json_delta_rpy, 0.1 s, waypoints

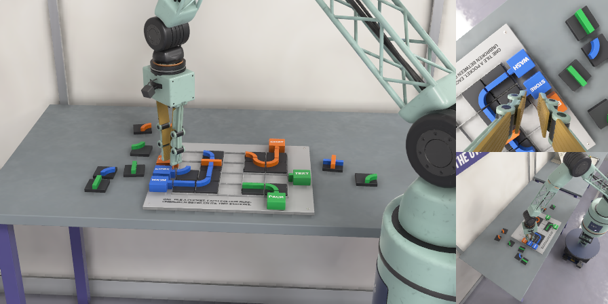R 637 -486 75, 0 0 -100, 72 -70 0, 25. Base. Camera 355 1166 926, 7 -89 -45, -100 -8 0

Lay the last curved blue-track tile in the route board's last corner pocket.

{"arm": {"position": {"x": 52.5, "y": 1.2, "z": 0.0}, "rotation": {"roll": -0.2, "pitch": 0.3, "yaw": -0.6}, "grip": 0.17}, "base": {"forward": 0.6, "left": 0.0, "turn_left": 0.0}}
